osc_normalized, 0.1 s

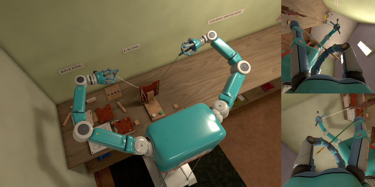R 467 -231 523, 1 98 -19, -90 -8 -42, 0, tips 0 -6 111, 79 0 120, 0 6 112, -82 0 119. L 471 239 525, 2 -98 -19, 90 -7 43, 0, tips 0 6 111, 84 0 118, 0 -7 112, -79 0 120. Base. Camera -244 330 1379, 51 -17 -84, -40 -92 -5

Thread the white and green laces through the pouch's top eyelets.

[-0.068, -0.042, 0.158, 0.130, -0.034, 0.006, 1.00, 0.000, 0.000, 0.000, 0.000, 0.000, 0.000, 0.000, 0.000, 0.000, 0.000, 0.000, 0.000, -0.073, 0.043, 0.161, -0.127, -0.033, -0.003, 1.00, 0.000, 0.000, 0.000, 0.000, 0.000, 0.000, 0.000, 0.000, 0.000, 0.000, 0.000, 0.000, 0.000, 0.000, 0.000]
